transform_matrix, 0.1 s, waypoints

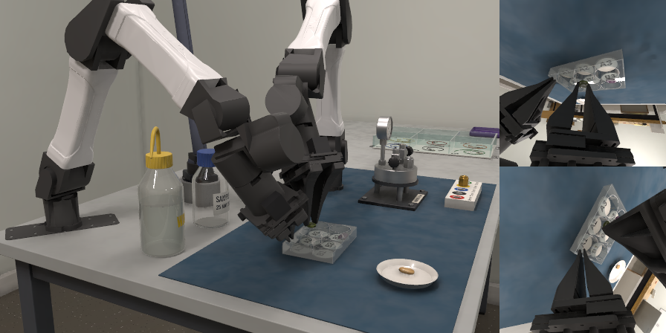R 362 15 32, 4 58 -82, 6 81 58, 4. L 337 73 43, 51 1 -86, -2 100 0, 14. Camera 1013 -354 320, -88 41 -23, 42 91 -1
right matrix: -0.998 0.056 0.036 0.362 0.066 0.814 0.577 0.015 0.003 0.578 -0.816 0.032; gripper: 0.004
left matrix: -0.863 -0.015 0.506 0.337 -0.014 1.000 0.007 0.073 -0.506 -0.001 -0.863 0.043; gripper: 0.014

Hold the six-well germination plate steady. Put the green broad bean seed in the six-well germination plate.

right matrix: -0.998 0.054 0.035 0.362 0.064 0.812 0.580 0.015 0.003 0.581 -0.814 0.033
left matrix: -0.863 -0.016 0.504 0.337 -0.013 1.000 0.010 0.073 -0.504 0.002 -0.864 0.036; gripper: 0.013
